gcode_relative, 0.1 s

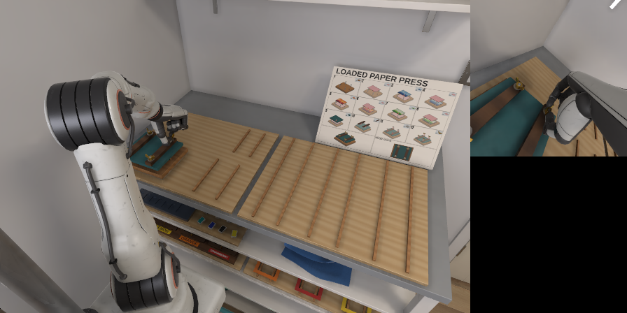R 563 317 81, 4 0 -100, 99 14 4, 2, tips 18 48 154, 27 81 157, 9 64 89, -15 61 79, -31 60 72. Base. Camera -103 -316 742, 66 36 -66, 44 -90 -5

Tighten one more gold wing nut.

G91 G1 X0.1 Y-0.4 Z0.1 A0.0 B0.0 C0.0 S0.0
